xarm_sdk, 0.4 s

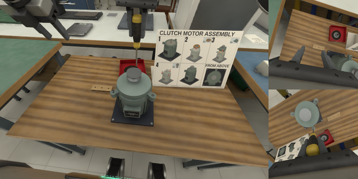R 483 38 334, 0 0 -100, 20 98 0, 29. L 468 320 318, 40 2 -91, 3 -100 0, 56. Base. Head 6 51. Camera 116 8 490, 63 7 -78, 11 -99 0
right.set_servo_cartesian([483.0, 38.4, 333.7, -180.0, -0.1, 168.7])
right.set_gripper_position(224)
left.set_servo_cartesian([468.4, 319.7, 318.3, -179.8, -23.9, 1.6])
left.set_gripper_position(435)
base.move(0.0, 0.0, 0.0)
head.move(6.2, 50.9)

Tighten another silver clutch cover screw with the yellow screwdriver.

right.set_servo_cartesian([483.0, 38.8, 324.5, -180.0, 0.0, 198.9])
right.set_gripper_position(4)
left.set_servo_cartesian([468.2, 319.7, 318.1, -179.8, -23.9, 1.6])
base.move(-0.1, 0.0, 0.0)
